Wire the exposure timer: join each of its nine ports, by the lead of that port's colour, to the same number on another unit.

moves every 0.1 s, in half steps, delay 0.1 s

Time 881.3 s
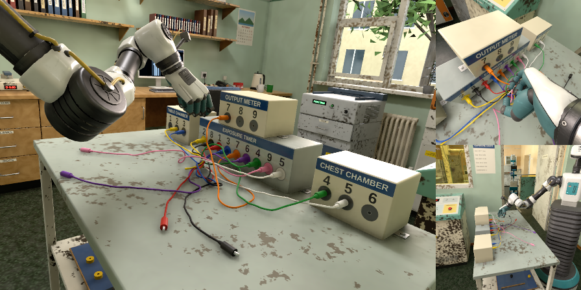C516 R487536456502589546588521457010t517529607i518565607m507543574r490540566l478539560e447519372

R401552457491430487500
R405558458491428491500
R407560458491428493500
R405558458492428495500
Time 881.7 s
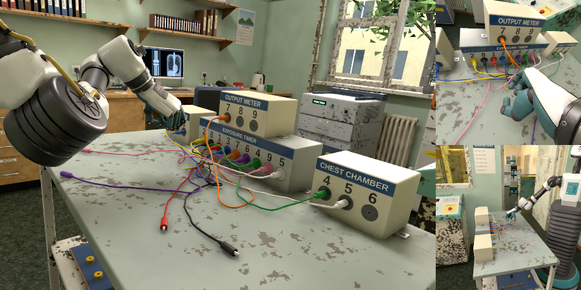C516 R468546448491592539600508503010t517529607i518565607m507543574r490540566l478539560e446522350

R401558455498428498500
R398558451502430500500
R396552445506430503500
R397542441512430503500
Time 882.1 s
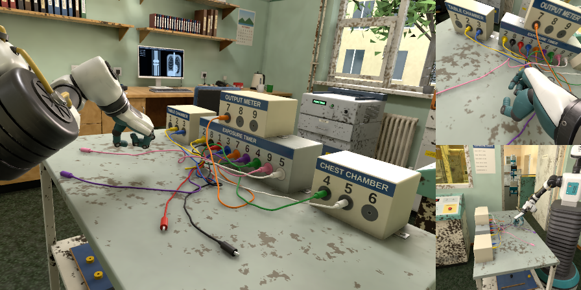C516 R448558438477593528587506550010t517529607i518565607m507543574r490540566l478539560e445519331

R403532440514434503500
R413522438512442503500
R430512448510452503500
R447508459506464503500
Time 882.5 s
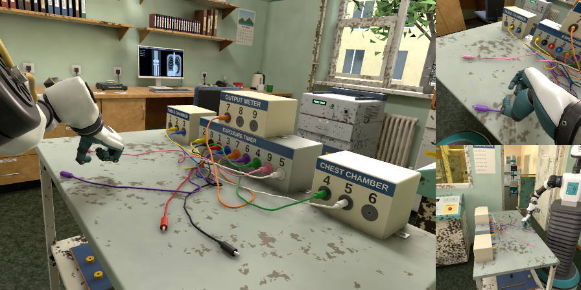C516 R427565423464591521553501585010t517529607i518565607m507543574r490540566l478539560e444511315

R468504477504478502500
R485502491500490502500
hold
hold
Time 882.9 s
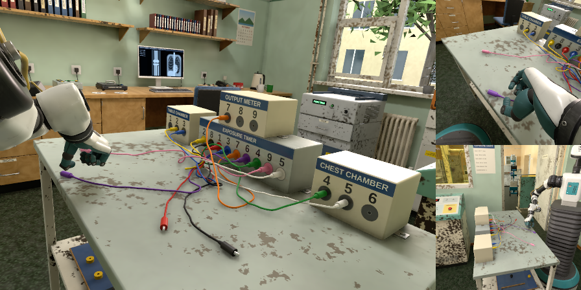C516 R421566418460590518540500591010t517529607i518565607m507543574r490540566l478539560e445505310

hold
R498498504
R491504507500502500500
R479512512500504500500
R466522517
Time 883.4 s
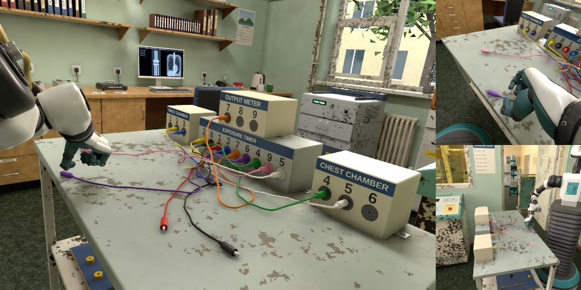C516 R421566419460590518541500591010t517529607i518565607m507543574r490540566l478539560e444506310

R458526521500504500500
R462530519500504500500
R473530514
R485526509500502500500
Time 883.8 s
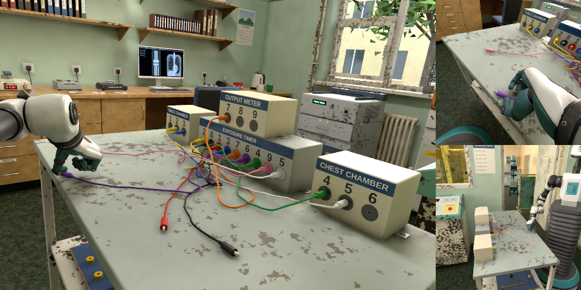C516 R414571422460590519543500590010t517529607i518565607m507543574r490540566l478539560e420523310

R494520505
R498510504
R498504502
hold
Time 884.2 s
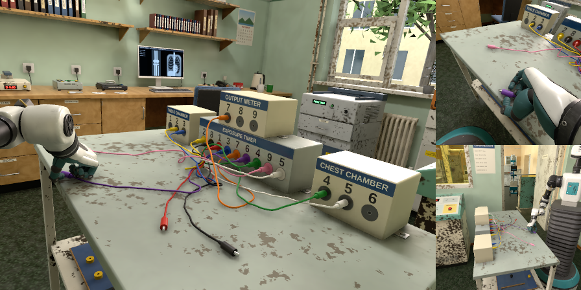C516 R412576423461590520544500590010t517529607i518565607m507543574r490540566l478539560e413527312

hold
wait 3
R499498506
hold
hold
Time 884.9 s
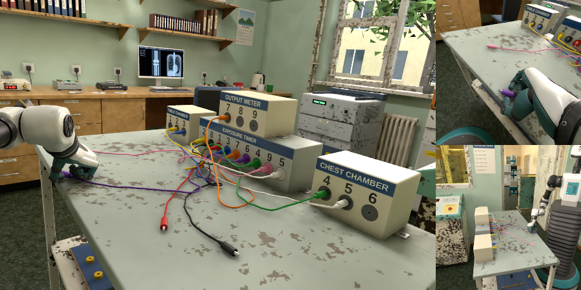C516 R412576423461590520544500590010t517529607i518565607m507543574r490540566l478539560e413527312

R498498502
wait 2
Rt500505500i500495501
hold
Ri501495500
Ri501494500
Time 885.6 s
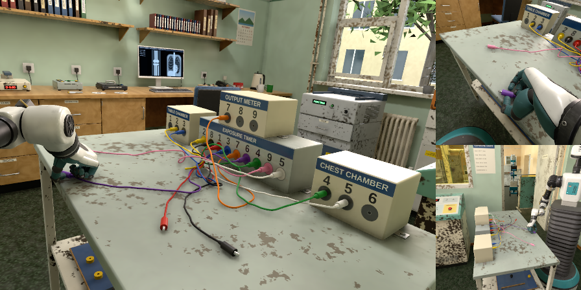C516 R412576424461590520544500590006t517532607i518562608m507543574r490540566l478539560e413527312

Ri501494500
Rt501501498i501496498
Rt501512492i502488491m500500498r500501498l501500498
Rt503521486i504482485m500500497r500500497
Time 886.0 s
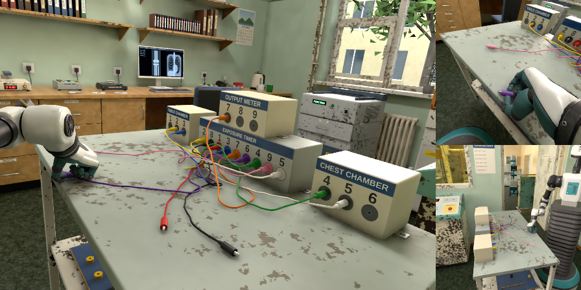C516 R412576424461590520544500590003t518533607i519558609m507543574r490540566l478539560e413527312

Rt503523485i505481485m500500497l501500497
Rt503524485i505479486m500500497r500500497
Rm500500497r500500497l501500497
Rm500500497r500500497
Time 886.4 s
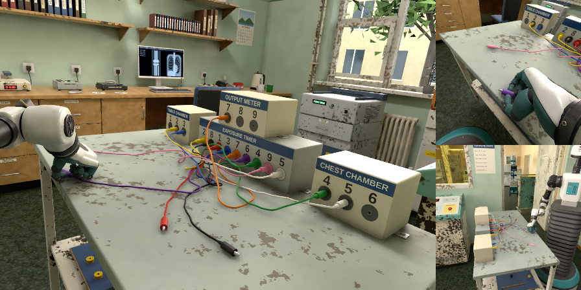C516 R412576424461590520544500590000t518535605i519557607m507543570r490540563l479539557e413527312

Ri505478485m500500497r500500497l500500498
R498494502m500500497r500501497l500500498
R500472502
R508452505498502500500i505478484m500500497r500501498l500501498
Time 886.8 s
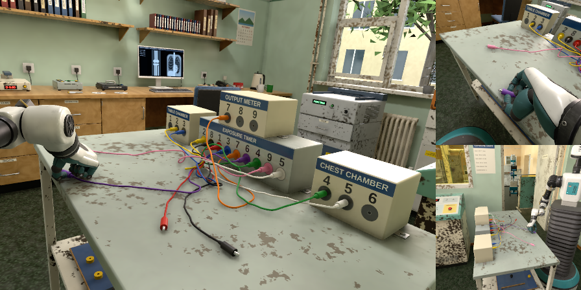C516 R412576424461590520544500590000t518535606i519557607m507544566r490540559l479539554e413527312

R537450515488514501500
R570464526478528504500
R599478537473546508500m500501499r500501499l500501499
R615488538473558510500
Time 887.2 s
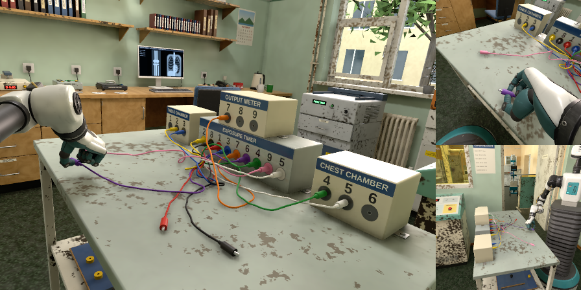C516 R419568426461591517552507585000t518535606i519557608m507544564r490541557l479540552e427524316

R616490534477566510500
R608490527481568510500r499501499l500501499
R600488523487570511500
R597488520491572511500
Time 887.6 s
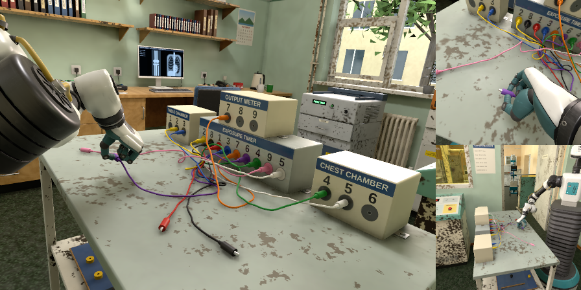C516 R442566432462590518581523554001t518535606i519557608m507544563r490542557l478541551e449514329

R593486516495572510500
R591480514497568508500
R586466509496552500500
R576454504493532493500
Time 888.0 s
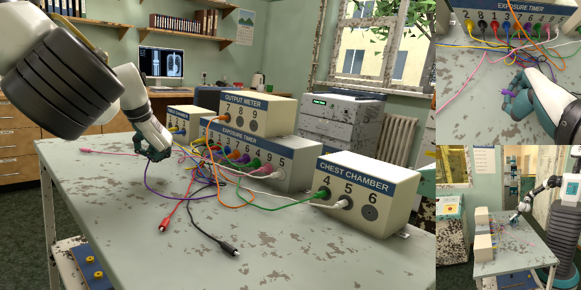C516 R462563436467589532594531509001t518535606i519557608m507544563r490542556l478542551e458507337

R560454501491516489500
R540464499493508491500
R518478498
R506488499498500498500
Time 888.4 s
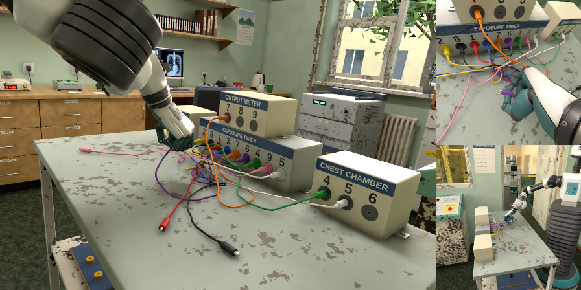C516 R475556437477592533596527492001t518535606i519557608m507544563r490542556l478542551e467492342

R498496500
hold
hold
hold
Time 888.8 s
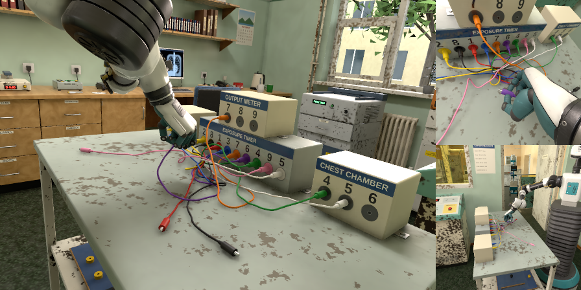C516 R476555437478592532596526492001t518535606i519557608m507544563r490542556l478542551e469488343

hold
hold
R498498500
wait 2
R496498500
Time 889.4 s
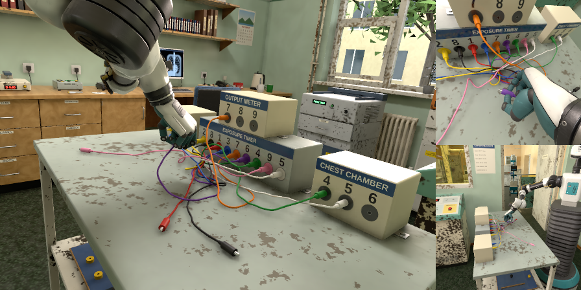C516 R476555436478592532596526492001t518535606i519557608m507544563r490542556l478542551e469487343

hold
hold
hold
B499498499
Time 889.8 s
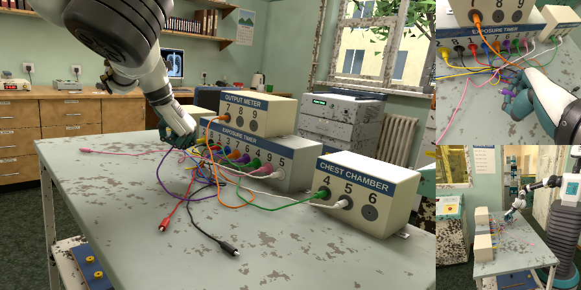C516 R476555436478592532596526492001t518535606i519557608m507544563r490542556l478542551e470487343

B497494496
B494488492
R502498498 B491482488
B488476484
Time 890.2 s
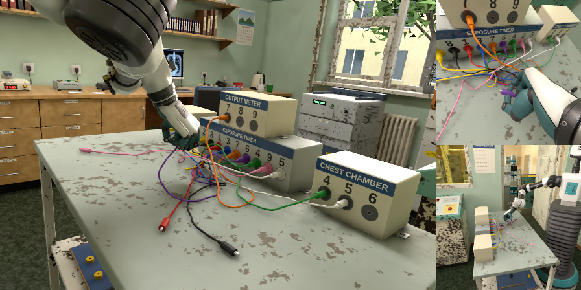C516 R480555433478592532596526491001t518535606i519557608m507544563r490542556l478542551e472487341

B485471480
B483467477
B481465476
B481463475
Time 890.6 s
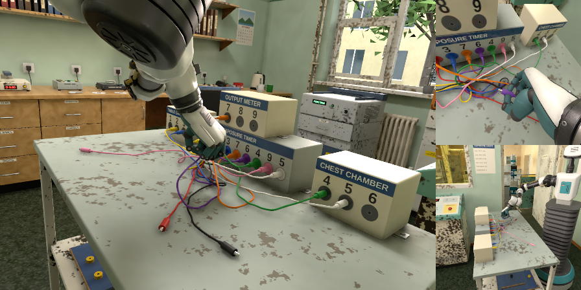C516 R497555417480592533595526485001t518535606i519557608m507544563r490542556l478542551e482486327

B481463475
B481464474
B482467476
B484470479
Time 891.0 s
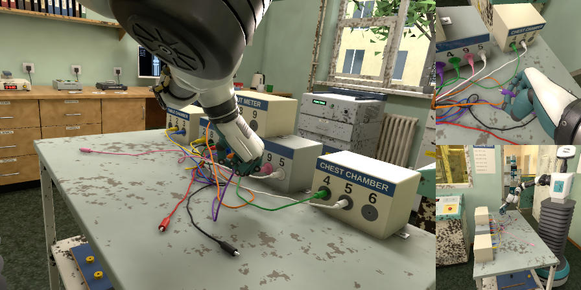C516 R513555399482592535594526479001t518535606i519557608m507544563r490542556l478542551e494486308

B487473482
B489478485
B492484489
B495491494
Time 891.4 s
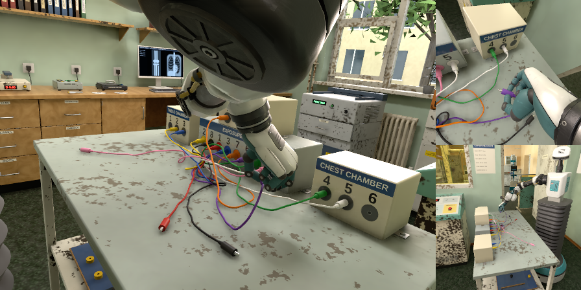C516 R527555382484592536593526474001t518535606i519557608m507544563r490542556l478542551e502486294

hold
hold
hold
hold
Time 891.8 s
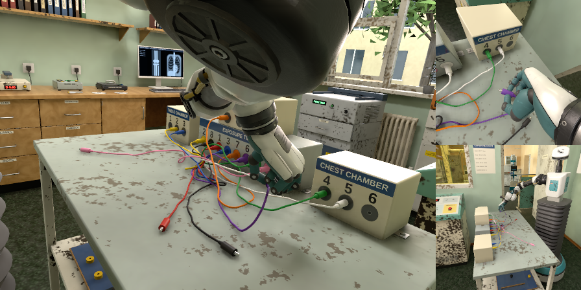C516 R528555380485592536593526473001t518535606i519557608m507544563r490542556l478542551e503486291

hold
hold
hold
hold
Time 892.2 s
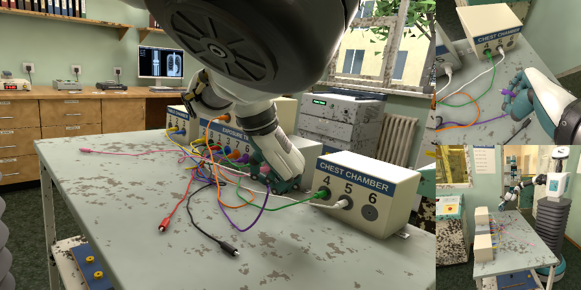C516 R528555380485592536593526473001t518535606i519557608m507544563r490542556l478542551e503486291

hold
R527498490500514498500
R546500484502522498500
R535500487502518498500
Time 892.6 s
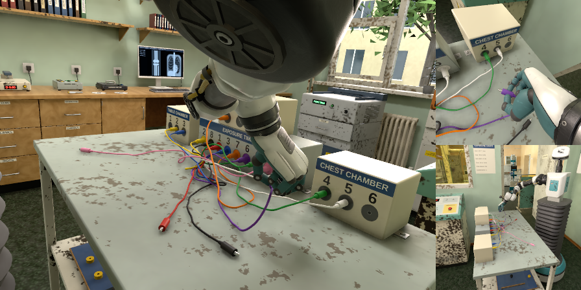C516 R532555379487592537591525468001t518535606i519557608m507544563r490542556l478542551e504485291

hold
R498496500
hold
hold
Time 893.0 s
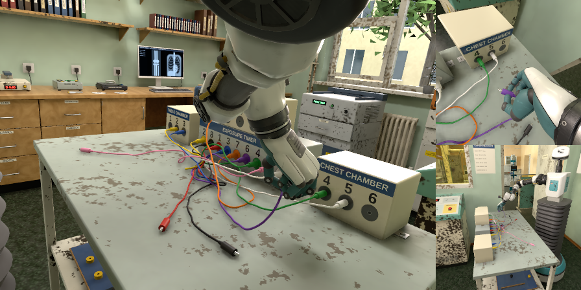C516 R535555378490592538590525464001t518535606i519557608m507544563r490542556l478542551e506479292

R518496498500506496500e490526495
R543496494503514494500e483548492
R565496490505524490500e478560496
R580496485507532489500e478564504
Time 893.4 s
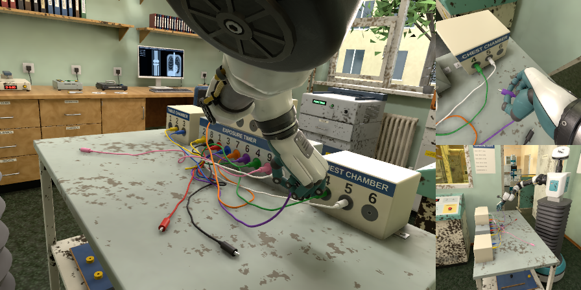C516 R540555378494592540588524458001t518535606i519557608m507544563r490542556l478542551e505483292

R592496478507540489500e476572518
R595498474505546492500
R575510472500550496500
R550528478498548500500
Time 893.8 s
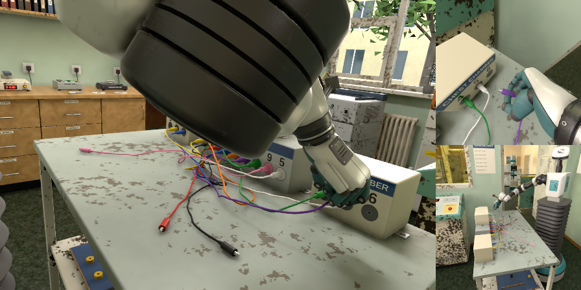C516 R557555374509590542577521439001t518535606i519557608m507544563r490542556l478542551e500496295

R538544499498532502500
R537552519500516500500
R530546527
R522532522
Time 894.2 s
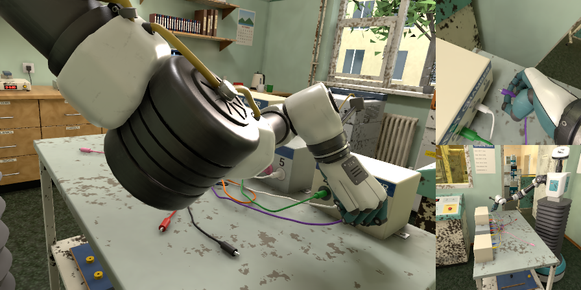C516 R568564373518590539560521423001t518535606i519557608m507544563r490542556l478542551e492513310

R513514511
hold
hold
hold
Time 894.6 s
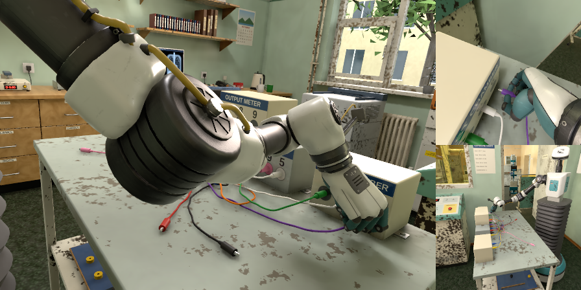C516 R571568376518590539560521423001t518535606i519557608m507544563r490542556l478542551e490516318

hold
R498494500
hold
R498494498
R496494498
hold
